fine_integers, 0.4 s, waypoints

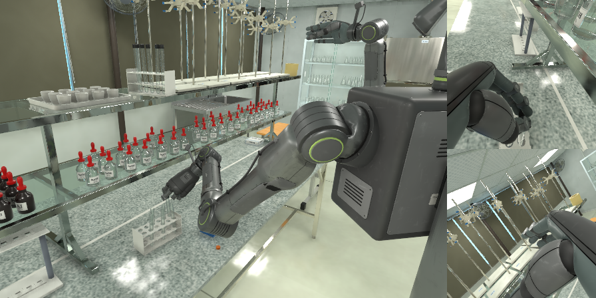R 724 6 861, 44 87 -23, 89 -38 25, 114, tips 18 -13 147, 25 124 148, 5 125 149, -15 125 145, -33 123 122. L 637 610 208, 49 41 -77, 74 -66 12, 3, tips 17 -45 147, 27 -59 147, 9 -72 149, -12 -51 66, -26 -50 60. Camera -455 572 793, 93 -17 -33, -17 -99 2
72387,570,86075,-16619,-13430,-15357,11420,1775,-1265,14699,2509,12407,14843,470,12464,14914,-1493,12508,14473,-3343,12295,12239,63672,61012,20790,-25316,-12002,-9884,313,1702,-4456,14712,2734,-5891,14668,857,-7206,14901,-1210,-5104,6628,-2628,-4970,6016

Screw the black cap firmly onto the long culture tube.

72470,642,86036,-16631,-13450,-15325,11420,1774,-1264,14699,2510,12407,14843,469,12464,14914,-1494,12507,14473,-3344,12294,12240,63488,61210,19562,-25413,-12046,-9720,0,2196,-7825,13121,2420,-4870,14145,621,-5307,13999,-1223,-5122,6580,-2554,-4971,6097
